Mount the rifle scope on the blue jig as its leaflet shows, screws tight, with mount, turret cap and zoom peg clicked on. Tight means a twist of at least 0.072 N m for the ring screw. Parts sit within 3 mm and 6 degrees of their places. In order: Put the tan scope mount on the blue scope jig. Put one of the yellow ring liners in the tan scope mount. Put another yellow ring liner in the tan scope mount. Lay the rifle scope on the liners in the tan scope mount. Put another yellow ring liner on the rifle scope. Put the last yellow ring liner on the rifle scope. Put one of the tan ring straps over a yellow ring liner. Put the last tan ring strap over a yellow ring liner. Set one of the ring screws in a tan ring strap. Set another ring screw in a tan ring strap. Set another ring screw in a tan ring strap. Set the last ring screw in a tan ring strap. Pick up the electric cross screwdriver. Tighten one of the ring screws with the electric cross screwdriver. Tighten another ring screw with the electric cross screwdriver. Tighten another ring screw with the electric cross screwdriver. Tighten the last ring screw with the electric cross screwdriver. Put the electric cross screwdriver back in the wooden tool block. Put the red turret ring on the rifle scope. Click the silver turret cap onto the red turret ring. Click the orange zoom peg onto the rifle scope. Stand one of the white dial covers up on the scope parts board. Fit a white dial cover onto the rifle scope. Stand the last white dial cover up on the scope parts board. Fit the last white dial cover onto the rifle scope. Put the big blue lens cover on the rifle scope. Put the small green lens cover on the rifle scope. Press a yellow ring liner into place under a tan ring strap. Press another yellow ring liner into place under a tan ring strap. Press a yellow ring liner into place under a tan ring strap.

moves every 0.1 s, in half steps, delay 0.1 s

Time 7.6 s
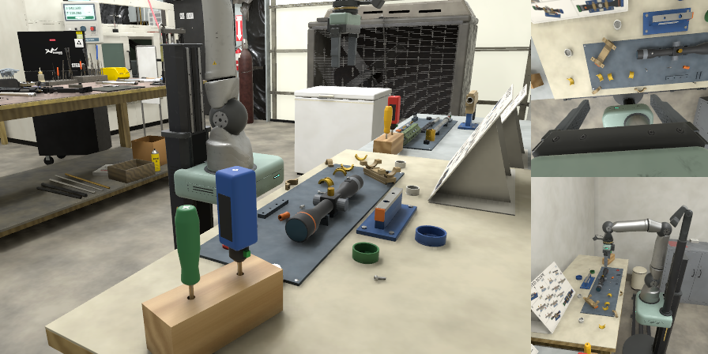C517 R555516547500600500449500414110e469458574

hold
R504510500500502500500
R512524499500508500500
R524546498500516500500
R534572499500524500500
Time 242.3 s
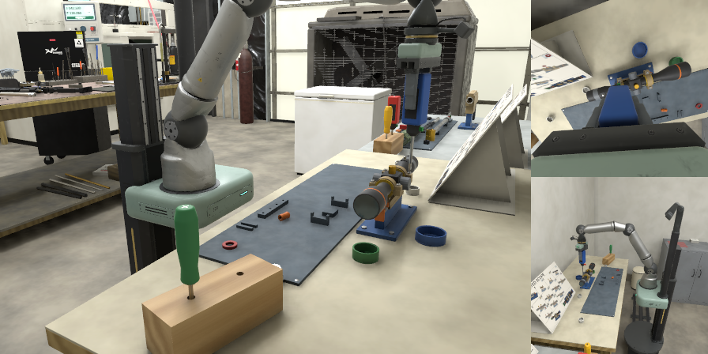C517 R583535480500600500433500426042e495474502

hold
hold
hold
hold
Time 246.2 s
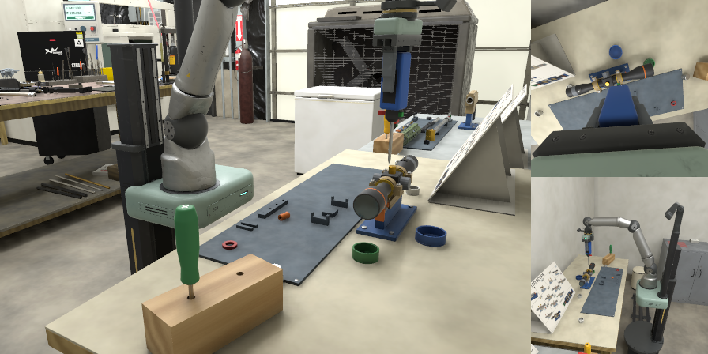C517 R563524459500600500433500425042e482468500

R416510412
R416512412500502500500
R416512412
R417514414500502500500
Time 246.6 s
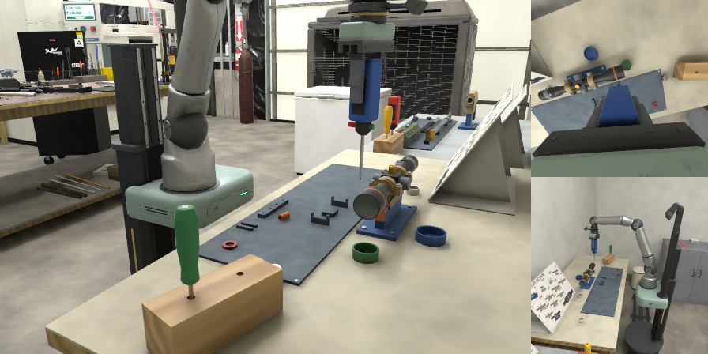C517 R545527440500600500432500427042e474466497

R419516416498504502500
R419516416
R416518412500502500500
R418518412500502500500e478516456
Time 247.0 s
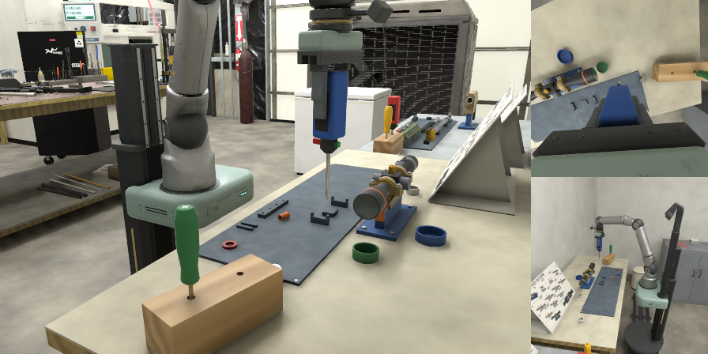C517 R526530421500600500431500428042e470467492

R418518412500504500500
R418518412
R419518414
R425520425498502500500
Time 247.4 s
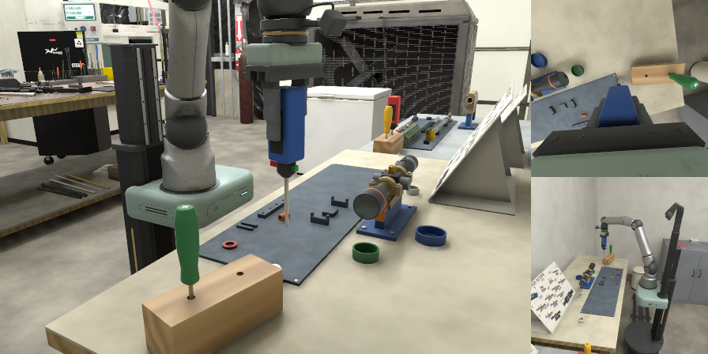C517 R508535402500600500429501429042e465472482

R434520436
R456518454
R474514472500502500500
R489506489
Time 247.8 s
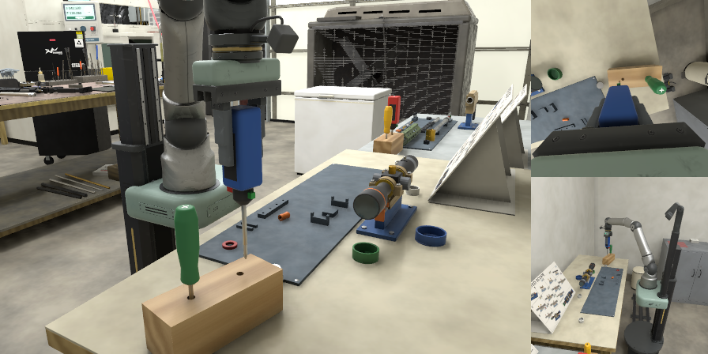C517 R494539388501600500429500430042e462477473

hold
hold
hold
hold
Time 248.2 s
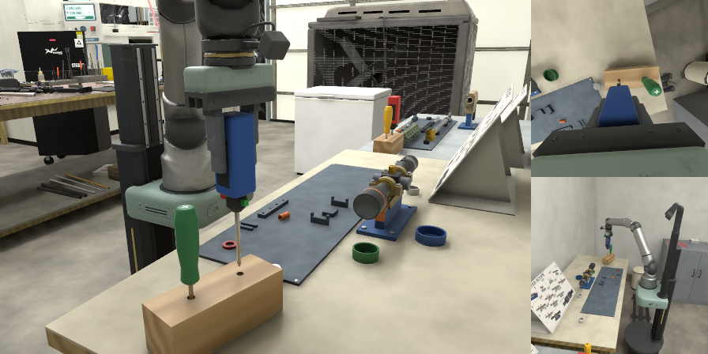C517 R492540386501600500428500430042e462478472

R502504502
R502510502
R500510502
R500510502
R500518500
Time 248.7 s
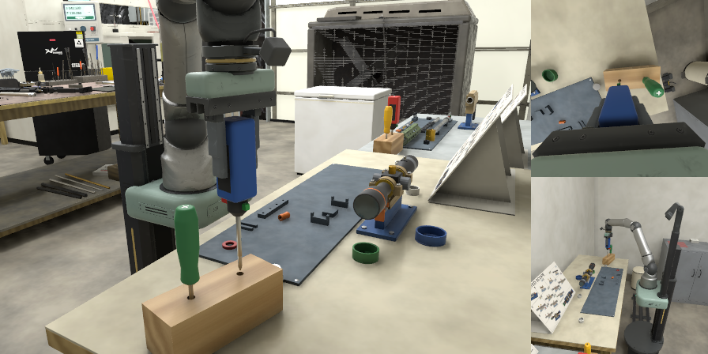C517 R492542387500600500428500430042e462478472

R500530500
R500546500
R500554500
R500552500
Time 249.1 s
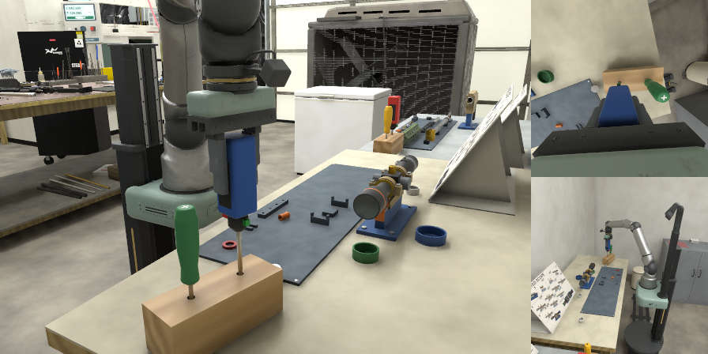C517 R492549387501600500428500430042e462478471

R500542502
R500524502
R500510500
R500502500
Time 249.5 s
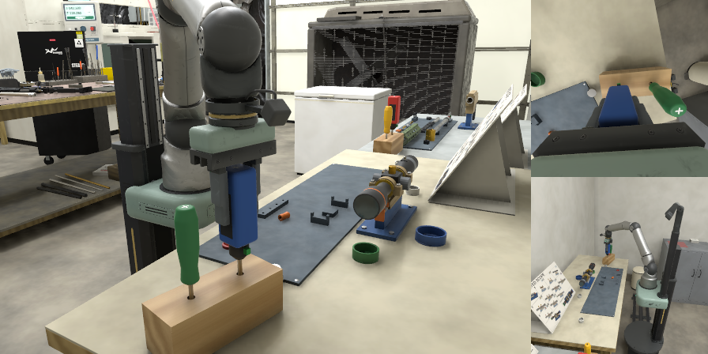C517 R492559387500600500428500430042e462479470

hold
hold
R500500500500500500514
hold
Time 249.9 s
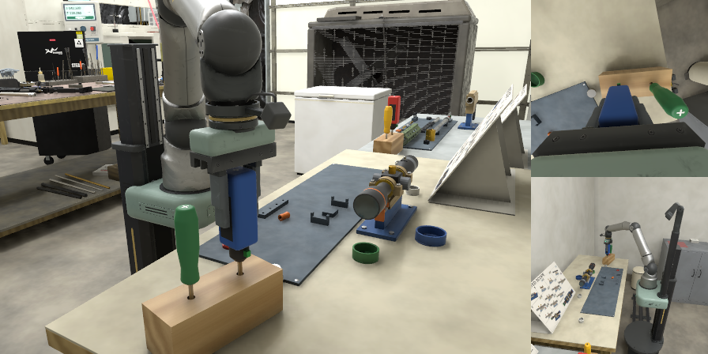C517 R492560387500600500428500430042e462479469

hold
hold
R500498502
R500484502
R500468500
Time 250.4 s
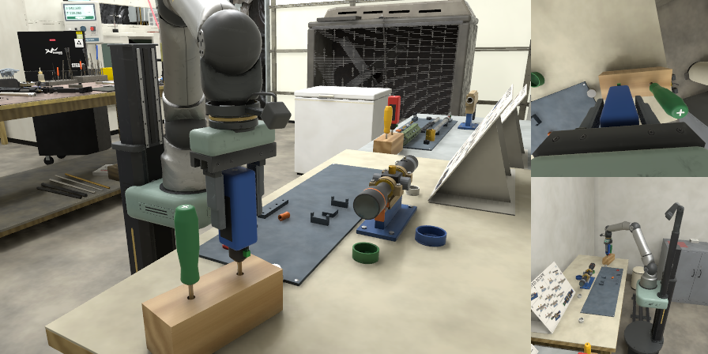C517 R492559387500600500428500430056e462479470

R500448498
R500432500
R500424500
R500426502
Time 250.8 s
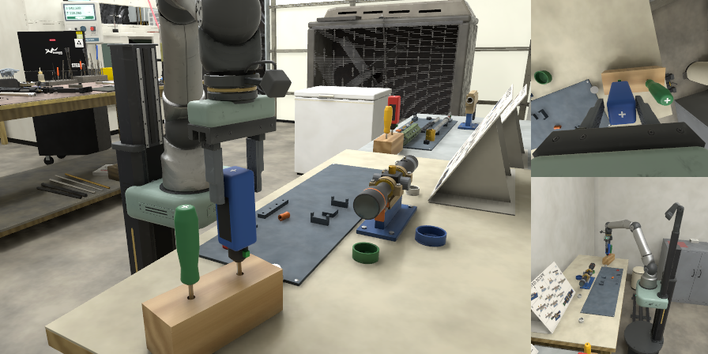C517 R492551387500600500428500430056e462478471

R499450512
R495478528
R493502554
R489516577
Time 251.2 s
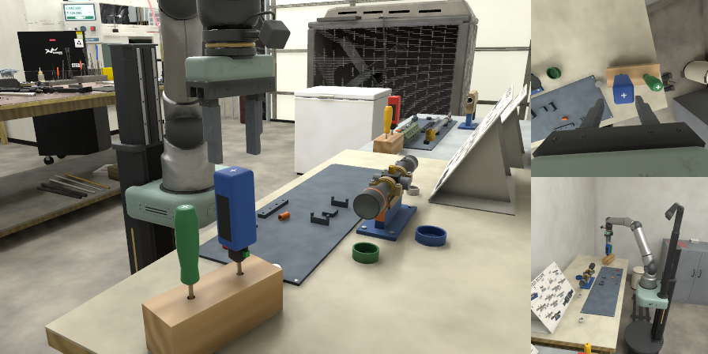C517 R492538390500600500428500430056e462475475

R488542589
R490568587500498500484
R490586585
R488592583
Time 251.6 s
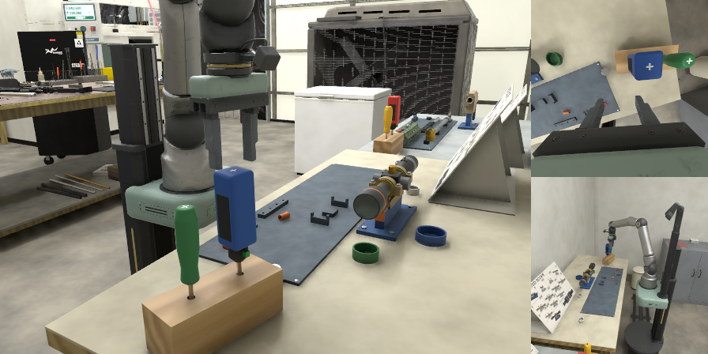C517 R490547408501600499429500430048e459466490

R489594581
R489594581502500502500
R489590577
R492580570
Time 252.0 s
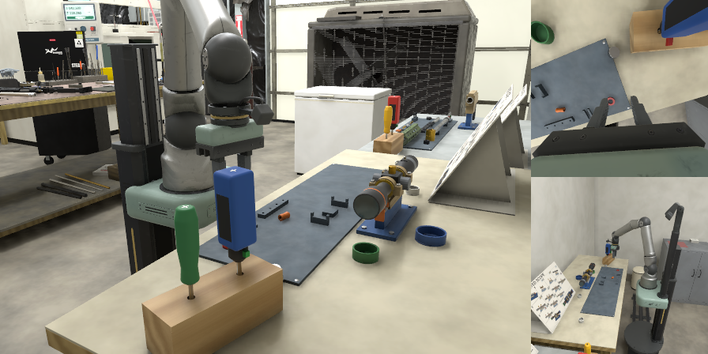C517 R488568426500600500429500430040e458463498

R493560554
R495540536e494500497
R496520518
hold
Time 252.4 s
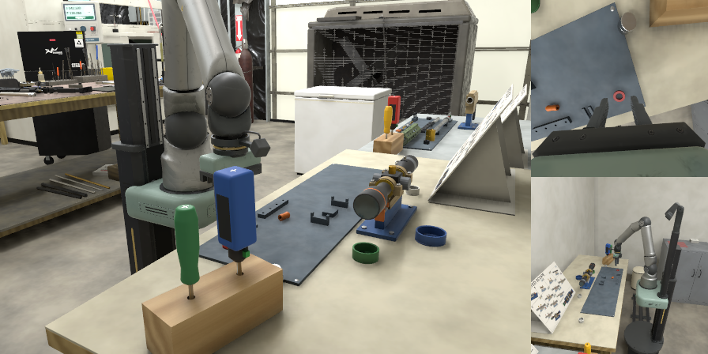C517 R486581438500600500429500430040e457463499

hold
hold
R498510502
R493522505
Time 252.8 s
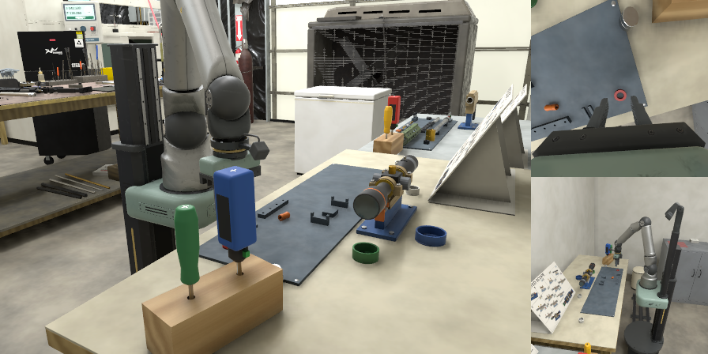C517 R486582439500600500429500430040e457463499

R491536507500500498500
R491544507
R493546505
R498540504
